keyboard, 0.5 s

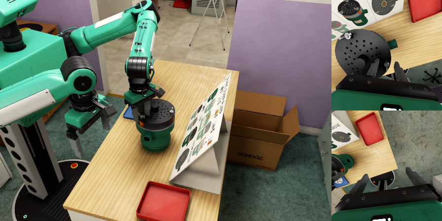R -199 554 560, 1 100 0, -45 0 -89, 110. L -88 681 816, 0 100 1, -72 1 -69, 44. Base. Camera 873, 0 63 78, 100 -1 0

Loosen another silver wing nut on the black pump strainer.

L> a20 r11 w3
